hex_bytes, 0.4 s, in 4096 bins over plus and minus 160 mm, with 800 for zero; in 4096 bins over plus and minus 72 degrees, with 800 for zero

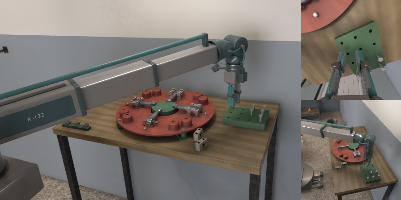R 281 556 1166, 0 100 0, 75 0 66, 22. Camera 1468, -4 41 91, 100 9 0

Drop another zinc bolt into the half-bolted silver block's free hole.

6AA95089D80780687EC61
